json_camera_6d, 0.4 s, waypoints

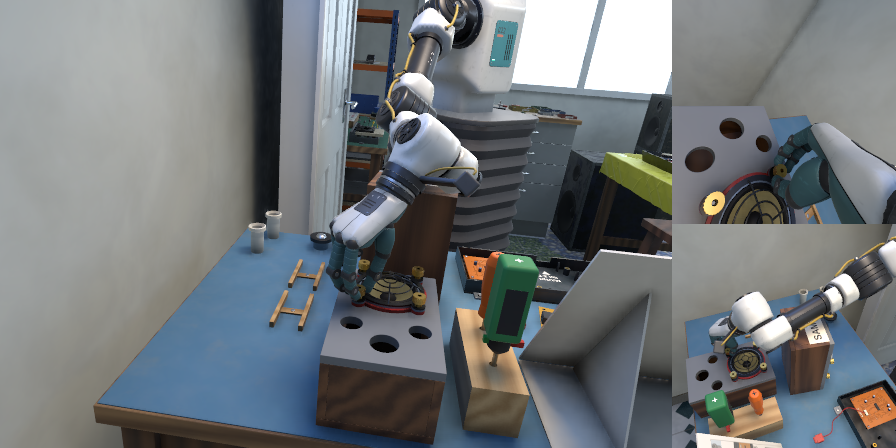R 35 90 655, -7 93 37, -83 15 -54, 11, tips 15 35 123, 24 61 125, 5 60 125, -9 42 58, -22 40 52. Base. Camera 456, 7 -93 -36
{"arm": {"position": [0.035, 0.090, 0.655], "rotation": [0.553, 0.344, -0.759, -0.830, 0.147, -0.538], "gripper": 0.011, "thumb": [0.015, 0.035, 0.123], "index": [0.024, 0.061, 0.125], "middle": [0.005, 0.060, 0.125], "ring": [-0.009, 0.042, 0.058], "little": [-0.022, 0.040, 0.052]}, "base": [0.000, 0.000, 0.000]}

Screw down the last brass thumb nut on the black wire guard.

{"arm": {"position": [0.033, 0.089, 0.656], "rotation": [0.977, 0.136, -0.163, -0.201, 0.347, -0.916], "gripper": 0.018, "thumb": [0.015, 0.030, 0.124], "index": [0.024, 0.064, 0.125], "middle": [0.005, 0.063, 0.125], "ring": [-0.010, 0.041, 0.065], "little": [-0.021, 0.039, 0.058]}, "base": [0.000, 0.000, 0.000]}
